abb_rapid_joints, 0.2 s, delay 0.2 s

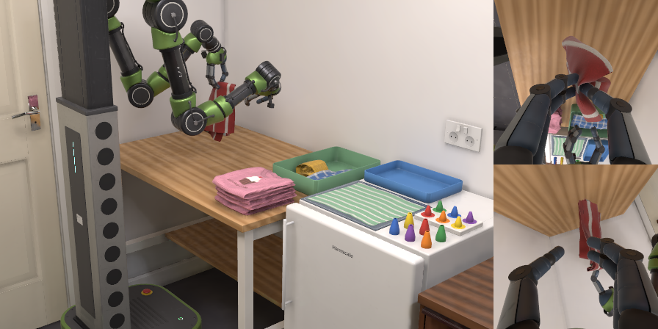R joints 8 6 112 40 -77 -151, 543 -107 284, 0 81 -59, -98 13 16, 34, tips 0 -26 145, 12 25 147, -12 25 147. L joints -25 13 127 -18 -102 -162, 490 66 326, 0 0 -100, 100 5 0, 0, tips 0 13 145, 12 -3 147, -12 -4 147. Torso joints 731. Base. Camera -1126 -2222 956, 58 75 -33, 79 -61 0
T_ROB_R: MoveAbsJ [8.3,5.6,112.1,39.7,-76.9,-151.0], vmax, fine, tool0;
T_ROB_R: g_MoveTo 33.7;
T_ROB_R: Set_thumb [0.0,-26.0,145.2];
T_ROB_R: Set_index [11.5,24.8,146.6];
T_ROB_R: Set_middle [-11.5,24.9,146.6];
T_ROB_L: MoveAbsJ [-25.2,12.7,126.7,-18.0,-102.1,-161.8], vmax, fine, tool0;
T_ROB_L: g_MoveTo 0.0;
T_ROB_L: Set_thumb [0.0,12.8,145.5];
T_ROB_L: Set_index [11.5,-3.1,147.3];
T_ROB_L: Set_middle [-11.5,-4.0,146.9];
Set_torso [730.6];
Set_base [0.0,0.0,0.0];

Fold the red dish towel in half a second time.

T_ROB_R: MoveAbsJ [8.2,5.3,111.4,39.8,-76.2,-151.6], vmax, fine, tool0;
T_ROB_R: g_MoveTo 34.1;
T_ROB_R: Set_thumb [0.0,-26.2,145.3];
T_ROB_R: Set_index [11.5,24.9,146.4];
T_ROB_R: Set_middle [-11.5,25.0,146.4];
T_ROB_L: MoveAbsJ [-25.2,11.9,126.4,-18.0,-101.1,-161.4], vmax, fine, tool0;
T_ROB_L: Set_thumb [0.0,-19.8,124.8];
T_ROB_L: Set_index [11.5,25.0,129.9];
T_ROB_L: Set_middle [-11.5,22.1,131.2];
Set_torso [746.2];
